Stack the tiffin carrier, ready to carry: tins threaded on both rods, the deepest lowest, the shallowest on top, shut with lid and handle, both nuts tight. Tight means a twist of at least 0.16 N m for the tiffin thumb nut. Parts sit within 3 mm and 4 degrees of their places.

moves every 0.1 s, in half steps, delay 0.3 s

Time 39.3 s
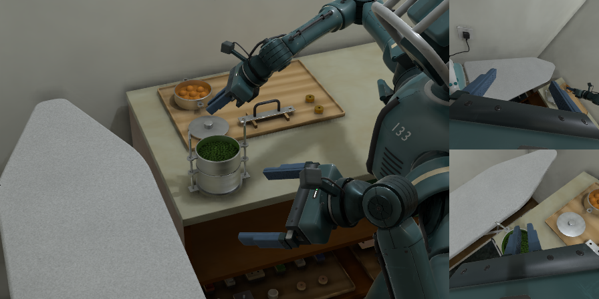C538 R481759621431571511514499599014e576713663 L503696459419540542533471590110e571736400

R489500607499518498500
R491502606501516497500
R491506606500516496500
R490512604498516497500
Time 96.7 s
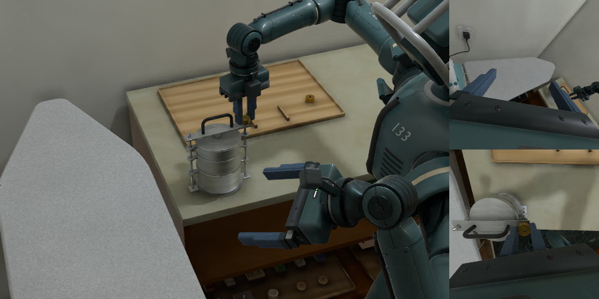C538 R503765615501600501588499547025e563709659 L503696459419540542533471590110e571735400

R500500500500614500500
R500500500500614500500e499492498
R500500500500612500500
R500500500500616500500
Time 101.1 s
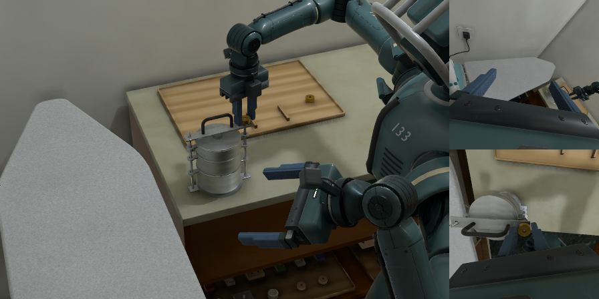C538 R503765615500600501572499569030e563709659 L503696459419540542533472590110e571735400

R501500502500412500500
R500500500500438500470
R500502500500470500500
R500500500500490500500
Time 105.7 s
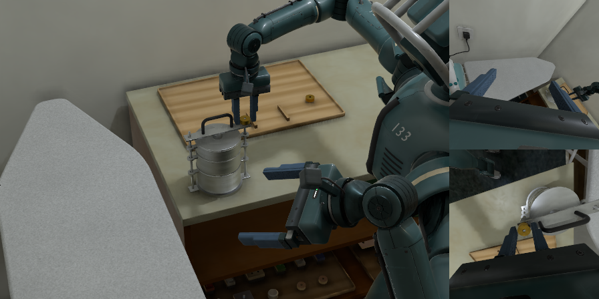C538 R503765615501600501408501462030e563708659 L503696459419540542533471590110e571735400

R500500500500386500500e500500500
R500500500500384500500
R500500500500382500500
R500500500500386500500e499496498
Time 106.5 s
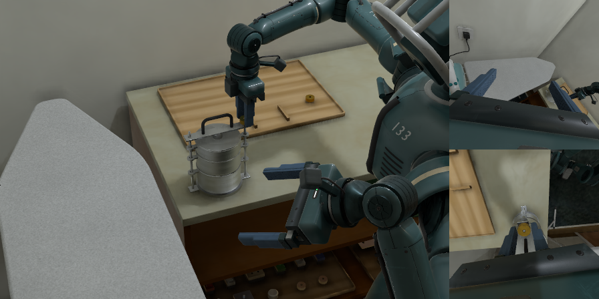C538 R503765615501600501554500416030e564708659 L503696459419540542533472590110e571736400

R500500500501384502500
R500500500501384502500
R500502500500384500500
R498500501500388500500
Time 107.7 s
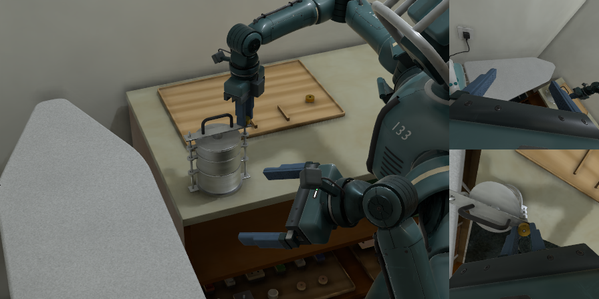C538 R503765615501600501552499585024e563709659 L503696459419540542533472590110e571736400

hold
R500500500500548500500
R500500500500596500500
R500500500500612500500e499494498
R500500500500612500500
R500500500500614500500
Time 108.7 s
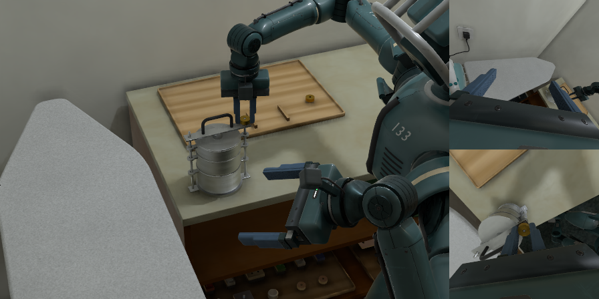C538 R503765615500600501600500492023e564709659 L503696459419540542533471590110e571735400

R500500500500616500500e499494498
R500500500500614500500
R500500500500612500500
R500500500500614500500
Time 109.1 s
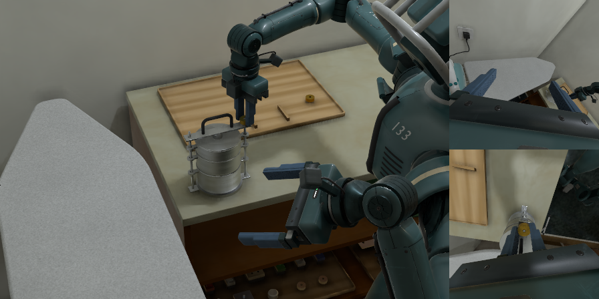C538 R503765615500600501559501419023e564709659 L503696459419540542533472590110e571736400

R500500500500616500500e500496500
R500500500500614500500
R500500500500610500500
R500500500500588500500
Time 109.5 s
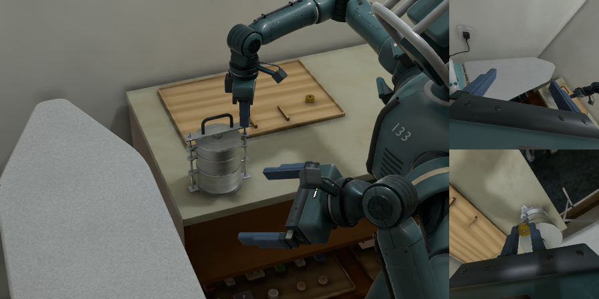C538 R503765615501600501478501402023e563708659 L503696459419540542533471590110e571735400

R500500500500564500500e503492501
R500500500500552500500
R500500500500550500500
R500500500500550500500
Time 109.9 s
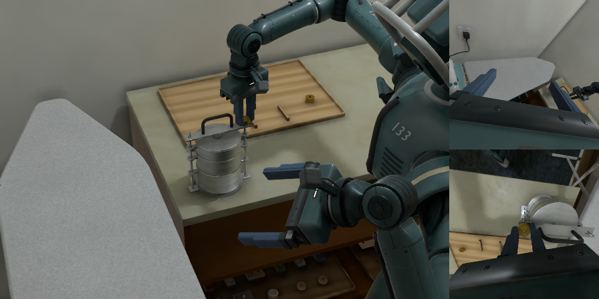C538 R503765615501600501419501441023e563708659 L503696459419540542533472590110e571736400

R500500500500548500500
R500500500500530500500
R500500500500512500500
hold
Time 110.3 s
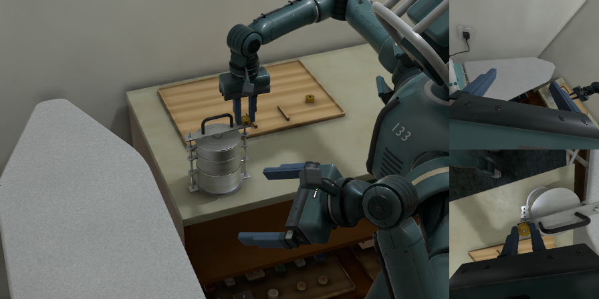C538 R503765615501600501403501474023e563707659 L503696459419540542533471590110e571735400

hold
R500500500500502500515
R500500500500502500507
hold
hold
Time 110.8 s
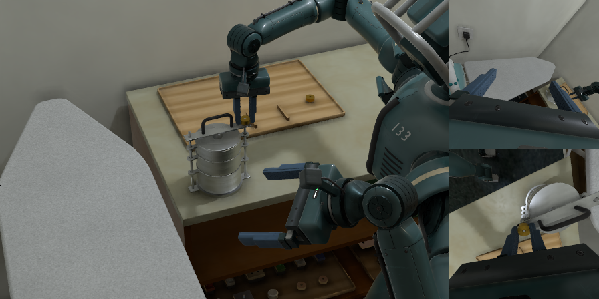C538 R503765615501600501402501483023e563707659 L503696459419540542533471590110e571735400

hold
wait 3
R500486500500484500500
R500464500500454500500
R507454512501438502500
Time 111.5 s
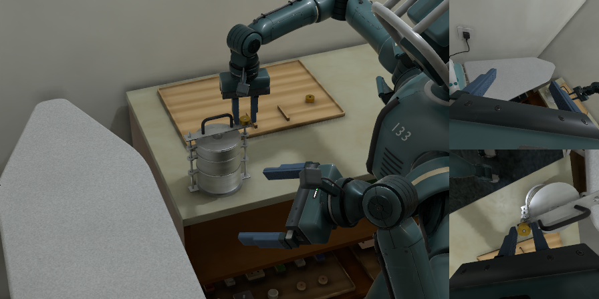C538 R503765615501600501401501484030e563707659 L503696459419540542533471590110e571735400

R519464535504440507500
R533488559507446512500
R543518577511454514500
R547536584514458515510
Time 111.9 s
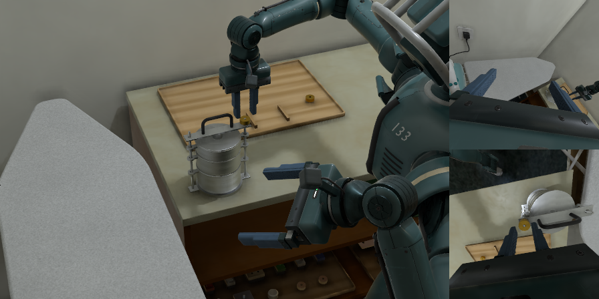C538 R503759615500600501410501457030e565706659 L503696459419540542533471590110e571735400

R548540585518460515500
R549540587520460514500
R549540587522460510500
R550538589524460509500e603530485
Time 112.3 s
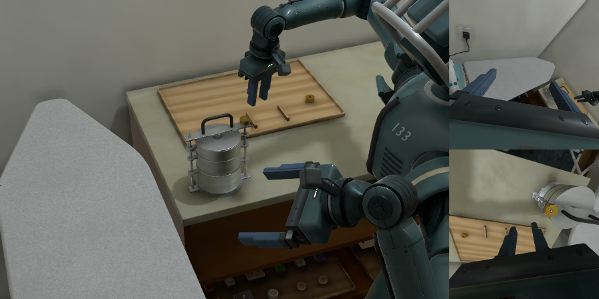C538 R512761631489599507432497427032e584712665 L503696459419540542533471590110e571736400

R549536587525462506500e598530481
R548538585528462504500
R550538589530464503500
R550538589531464500500
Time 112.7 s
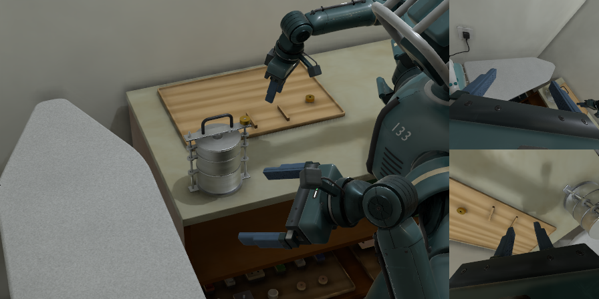C538 R523770650477596517457505410040e607718664 L503696459419540542533471590110e571736400

R550538589531466498500e568506469
R552536588535466496500e560504469
R553536589535468493500e549496473
R551538586534470491500e534490480
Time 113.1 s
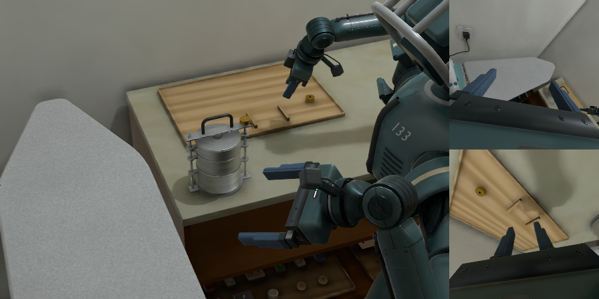C538 R533778669468591528483524404040e626721658 L503696459419540542533471590110e571736400

R547536584535470488500e526488485
R539538565534462482500e510486494
R521540536531454474500e496482505
R508530514530448468500e484478512
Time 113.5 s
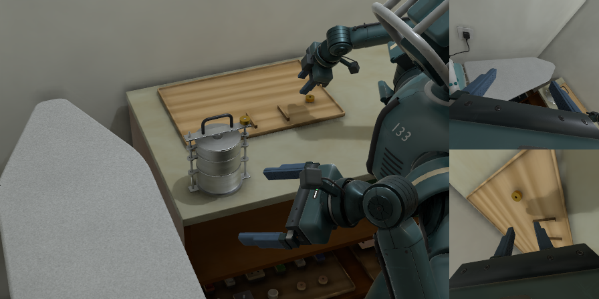C538 R545786688464583542507547412040e636721653 L503696459419540542533471590110e571735400

R502514503528444465500e482472513
R500502500528444465500
R500500500528444465500
R499500498528444465500
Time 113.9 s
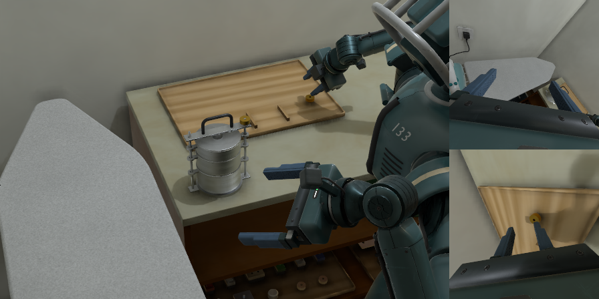C538 R550794698463579548544561434040e636717653 L503696459419540542533472590110e571735400

R498498501526444466500e485472506
R498500501526444466500
R500500500528442465500
R500500500528442465500
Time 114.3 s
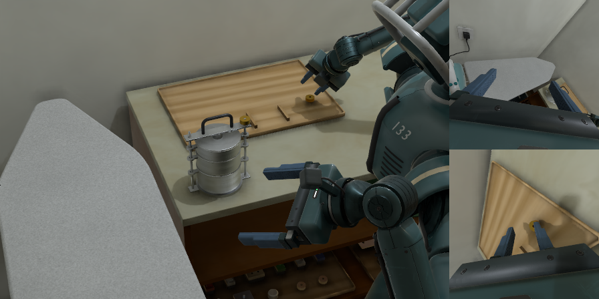C538 R550795698463579549580554474040e632710655 L503696459419540542533472590110e571736400

R500500500528442465500e486478504
R500500500528444465500
R500500500528444465500
R500500500520456472500
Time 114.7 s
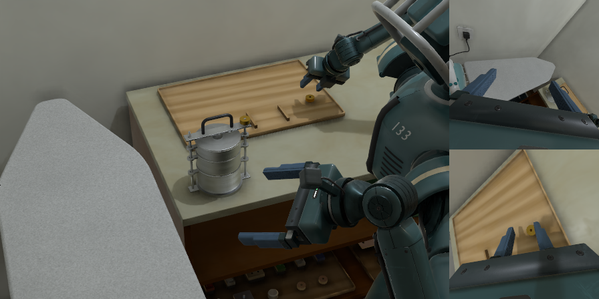C538 R550795698463579548593531522040e628704657 L503696459419540542533471590110e571736400

R500498500511480487500
hold
R500500500500500500500
hold
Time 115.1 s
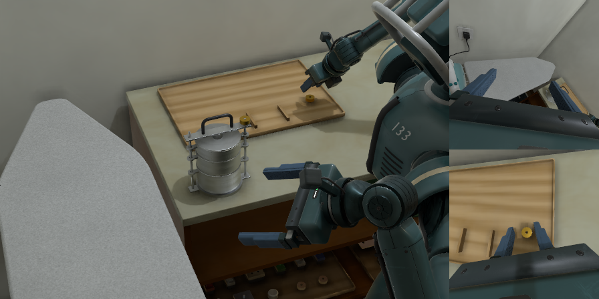C538 R550795698463579548580501560040e624699658 L503696459419540542533471590110e571736400

hold
hold
R497516502
R495532503498498501500
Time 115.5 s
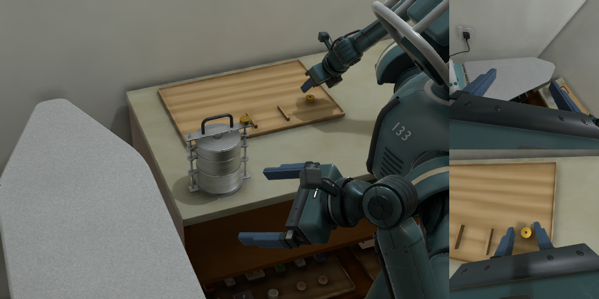C538 R550795698463579549579499562040e624699658 L503696459419540542533471590110e571736400

R497538502
R501532502
R500520500
R500512500
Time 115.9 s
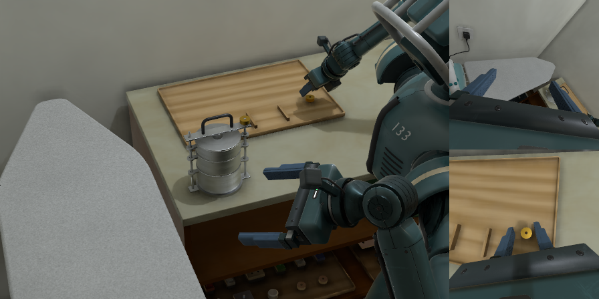C538 R550799698462579548578500562040e622701659 L503696459419540542533471590110e571736400

hold
hold
hold
R500500500501500502460
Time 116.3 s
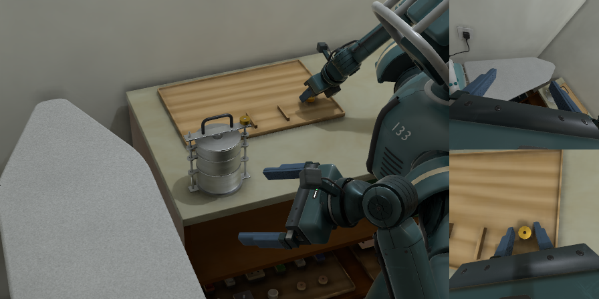C538 R550803698462579548578500562040e620704660 L503696459419540542533471590110e571736400

hold
R500500500500500500500
hold
hold
hold
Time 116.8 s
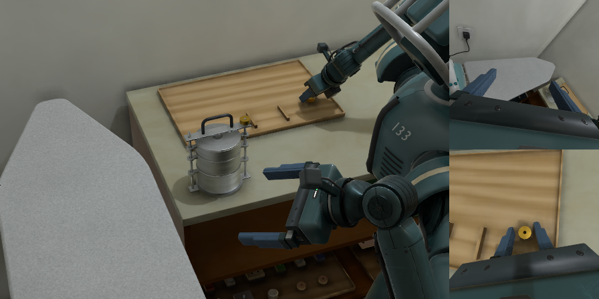C538 R550803698462579548578500562040e621704660 L503696459419540542533471590110e571736400

hold
hold
hold
hold
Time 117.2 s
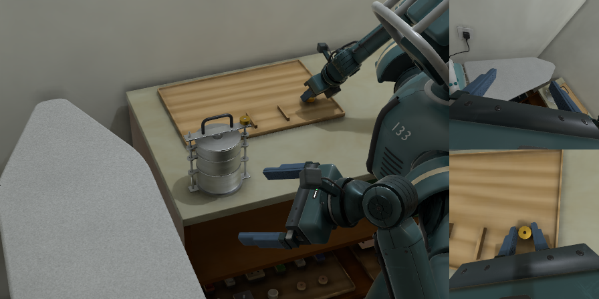C538 R550803698462579548578500562025e621704660 L503696459419540542533471590110e571736400

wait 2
R499474498e512490493
R497448495500498500500e524472486
R484428477500492500500e520462483
R466420458500486500500e516458484
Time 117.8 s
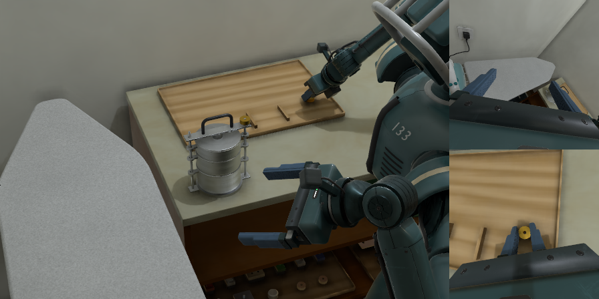C538 R550803698462579548578500562023e620704660 L503696459419540542533472590110e571736400

R457416447500484500500e511460484
R454416442500482500500e507460484
R454416442500480500500e507464484
R454416442500480500500e505468485
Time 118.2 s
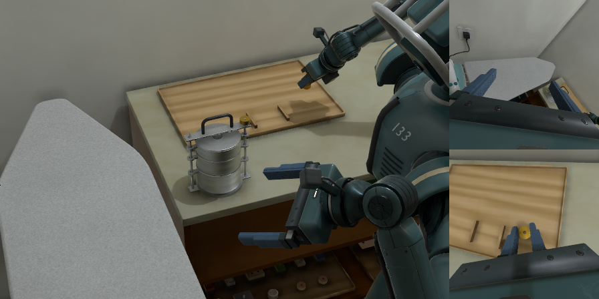C538 R545787692459579545574500567023e625697657 L503696459419540542533471590110e571735400

R453416440500480500500e502470487
R453420440500480500500e499478491
R449426435500478500500
R443434427500476500500
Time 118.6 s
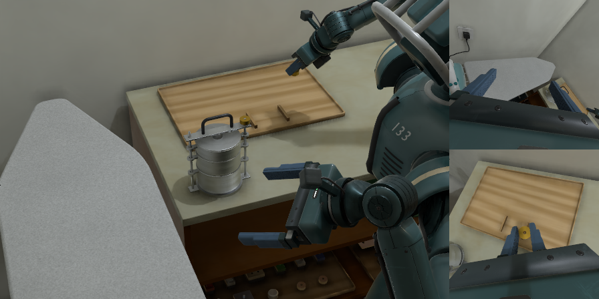C538 R535768679453579539563500577023e626689653 L503696459419540542533472590110e571736400

R439450420498476501500
R434466416498474501500
R432482413500472500500e442546539
R431494411501470502500e432566543
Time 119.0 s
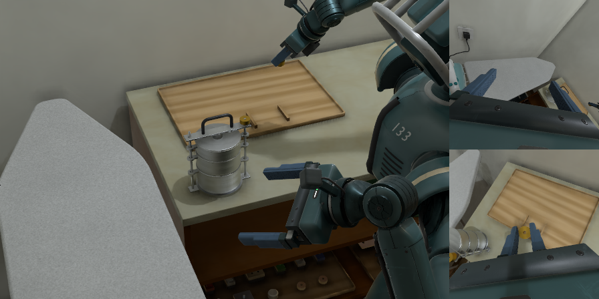C538 R523753664447579531550499587023e624686653 L503696459419540542533471590110e571735400

R431498411501470502500e420584541
R430498406500470500500e402608535
R430500406498472501500e389632522
R430502409498472501500e382638501
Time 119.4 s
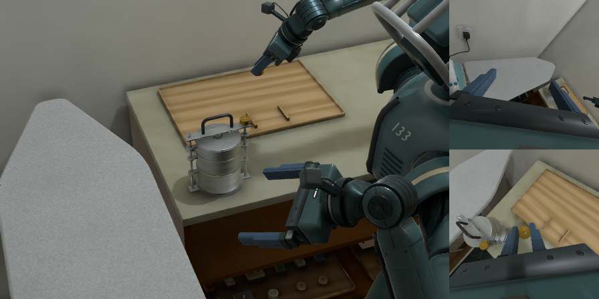C538 R508749644442579519530500595023e612695661 L503696459419540542533471590110e571735400

R430500409501470502500
R431500408501470502500
R433500407500472500500
R441502416500474500500
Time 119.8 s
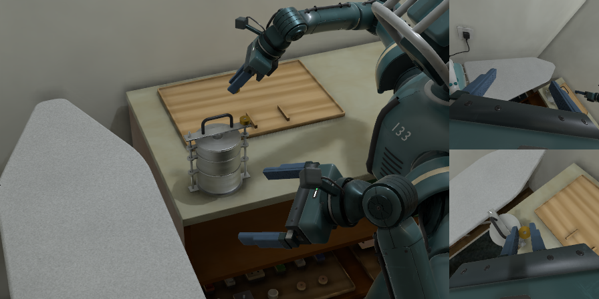C538 R493749624439579505508500600023e589722665 L503696459419540542533472590110e571735400

R461514442500482500500
R480526470498492501500
R494520490
R499508498
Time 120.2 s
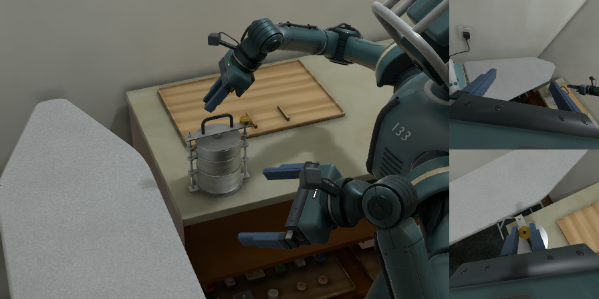C538 R479750605440580493488500599023e565738656 L503696459419540542533471590110e571735400

hold
hold
R485498498
R470498497502498499500
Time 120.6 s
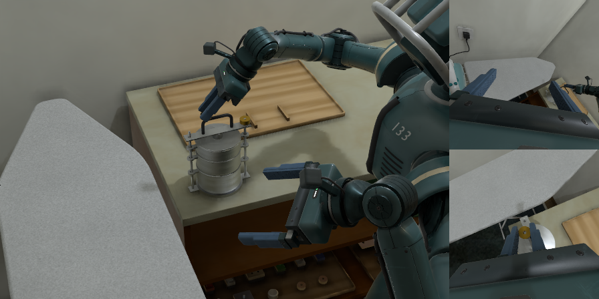C538 R478753603439579491486500599023e562740654 L503696459419540542533472590110e571736400

R464498494
R464502494
R472510496
R482520497
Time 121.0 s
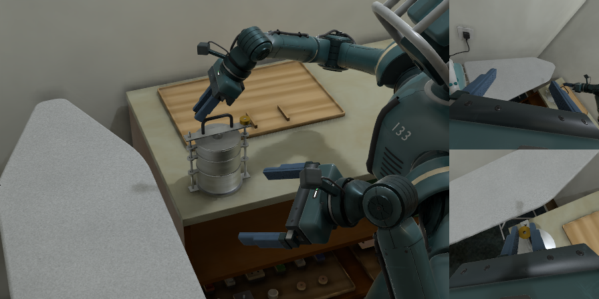C538 R474753603440580491485500599023e560740653 L503696459419540542533471590110e571736400

R491524496
R495522499
R498512501
hold
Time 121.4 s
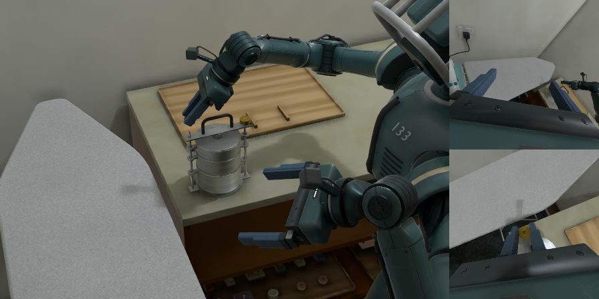C538 R468756601440580491485500599023e555742650 L503696459419540542533471590110e571736400

R500500500
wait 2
R500504500
R500510500
R500512500501498502500
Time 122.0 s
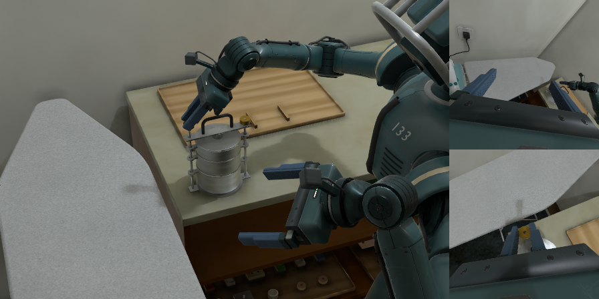C538 R468758601440579491485500599023e556743649 L503696459419540542533471590110e571736400

R500512500
R500512500
R500510500
R500510500
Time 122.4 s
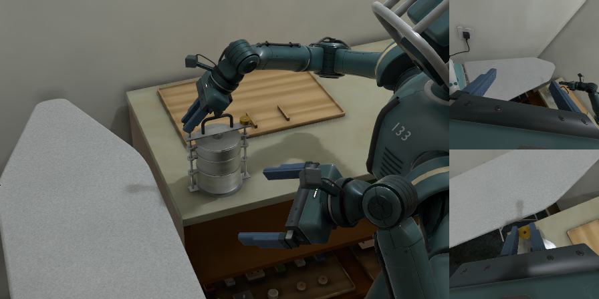C538 R468760601439579491484499599023e557744649 L503696459419540542533471590110e571736400

R500512500
R500512500
R500508500
R500508500
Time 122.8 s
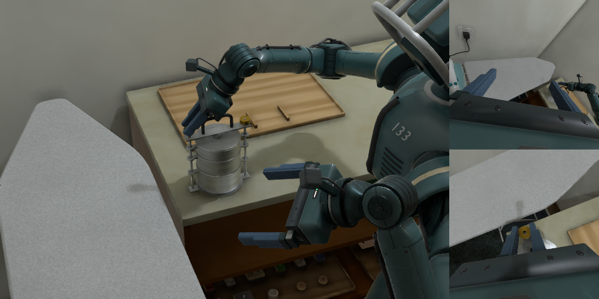C538 R468763601439579491484499599023e557744650 L503696459419540542533471590110e571736400

hold
hold
R500500500500500500500
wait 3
R500500500500500500514
R500500500500500500508
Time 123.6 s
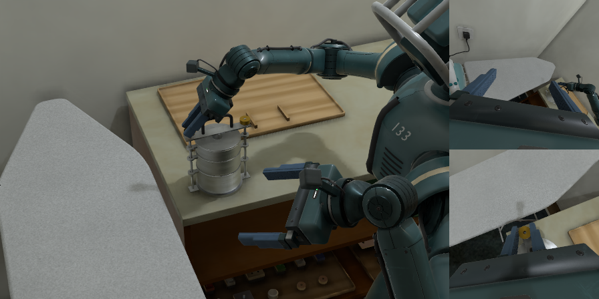C538 R468763601439579491484499599023e558745650 L503696459419540542533471590110e571736400

hold
hold
hold
hold
R500502500501500497500
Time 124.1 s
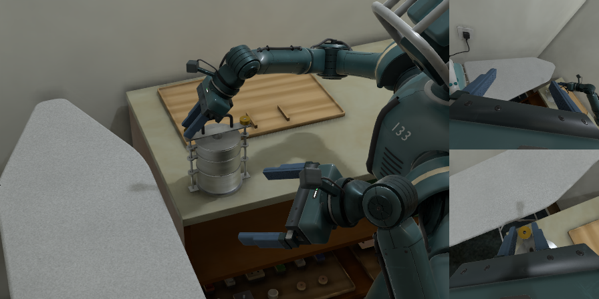C538 R468763601439579491484499599031e558745650 L503696459419540542533471590110e571736400

R500504500502500487500
R497504499502500480500
R497500499504500472500
R500498500506500466500
R500498500506500466500
R500500500506500464500
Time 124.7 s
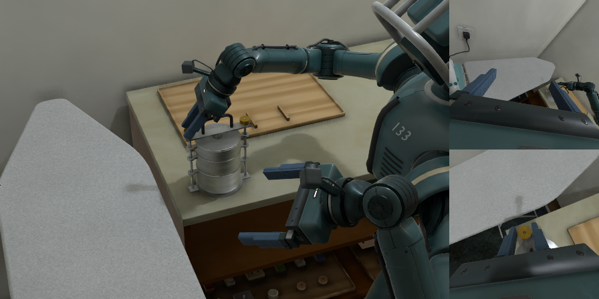C538 R468764601445583492484500599031e555744648 L503696459419540542533471590110e571736400

R503502501506500464500e452466470
R504502500506502464500e460460475
R508502502506502466500e466460478
R510500501505500469500e472464480
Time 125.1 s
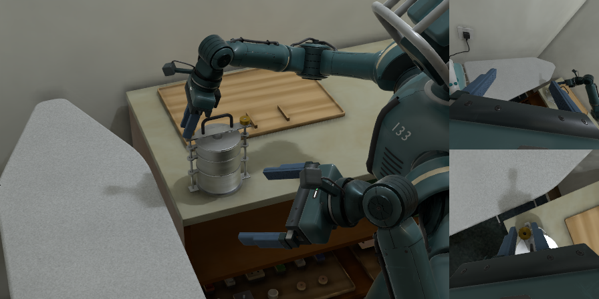C538 R468764601469595496484499599031e544740641 L503696459419540542533472590110e571736400

R508500502503500477500e479474484
R505500501502500487503
R503500501501500495500e493486497
R500500500502500499466e499486503
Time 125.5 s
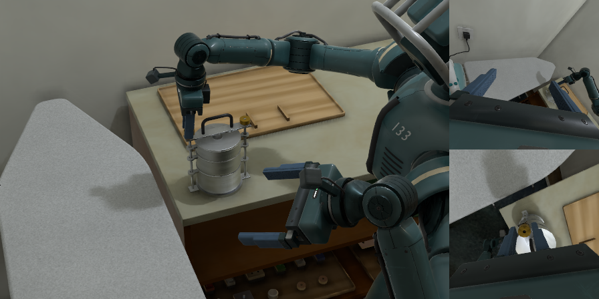C538 R469764602494600500484499599031e536731636 L503696459419540542533472590110e571736400

R500500500500500500500e500486504
Re503492505
hold
hold
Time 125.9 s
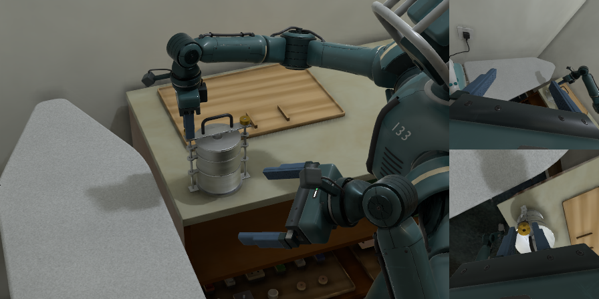C538 R470764602500600502484498599029e534728635 L503696459419540542533471590110e571735400

hold
hold
R500500500500548500500e504484507
R500500500500596500500
R500500500498612501500
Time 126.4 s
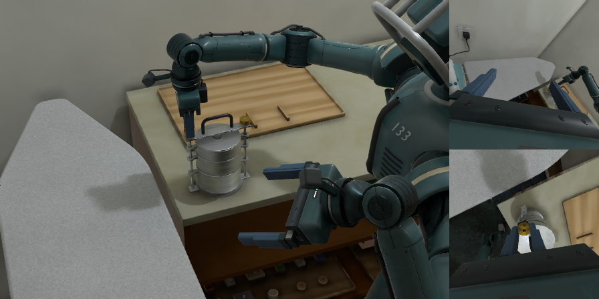C538 R470764602501600501484499599023e534727636 L503696459419540542533471590110e571736400

R500500500498616501500
R500500500500616500500
R500500500501616502500
R500500500501616502500e500502500
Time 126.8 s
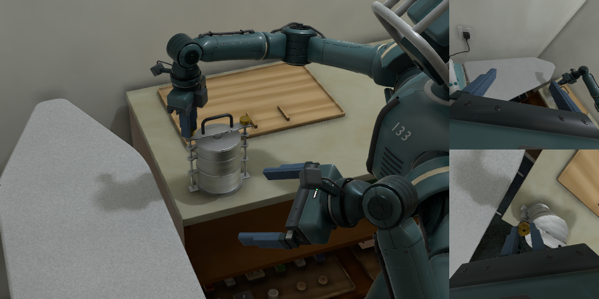C538 R470764602501600501549499587023e535726636 L503696459419540542533471590110e571736400

R500500500500616500500e500484504
R501500502498616501500
R501500502499616503500
R500500500500616500500
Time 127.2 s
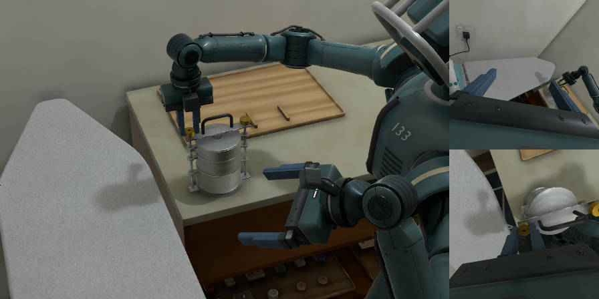C538 R470764602501600502598499519023e534727636 L503696459419540542533471590110e571736400

R500500500500616500500
R500500500500616500500e502492503
R500500500500618500500
R501500502500616500500e502494503
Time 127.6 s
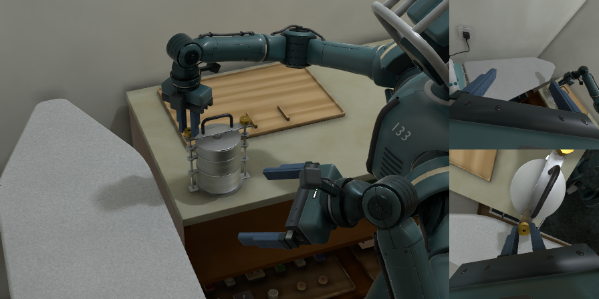C538 R470764602501600501578500437023e534727636 L503696459419540542533471590110e571736400

R500500500500616500500
R500500500501616502500
R500500500501616502500e501498502
R500500500498616501500
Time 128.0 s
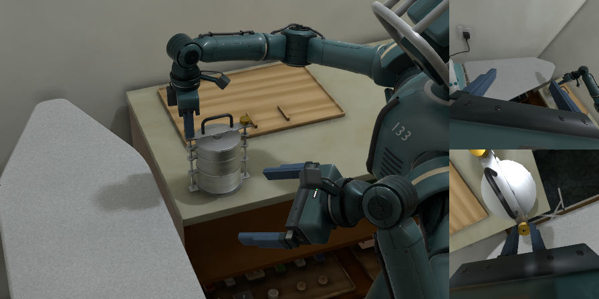C538 R470764602501600501502501400023e534726636 L503696459419540542533471590110e571736400

R500500500498616501500e501498502
R500500500500616500500
R500500500500616500500
R500500500501616502500e500502500
